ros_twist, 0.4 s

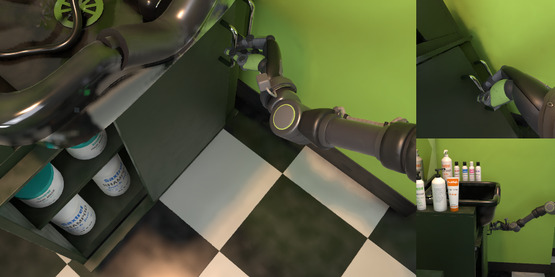R 747 -331 557, 93 13 -34, 13 -99 0, 6, tips 17 34 114, 25 55 111, 6 57 114, -11 54 112, -28 76 99. Camera 472 80 1259, 25 -30 -92, -76 -64 0

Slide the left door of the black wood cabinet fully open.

twist: {linear: {x: -0.013, y: 0.003, z: 0.000}, angular: {x: 0.00, y: 0.00, z: 0.00}}
gripper: {position: 0.012}
thumb: {thumb_x: -0.001, thumb_y: -0.020, thumb_z: 0.000}
index: {index_x: 0.000, index_y: 0.017, index_z: 0.003}
middle: {middle_x: 0.000, middle_y: 0.016, middle_z: 0.000}
ring: {ring_x: 0.000, ring_y: 0.016, ring_z: 0.000}
little: {little_x: 0.000, little_y: 0.014, little_z: -0.003}
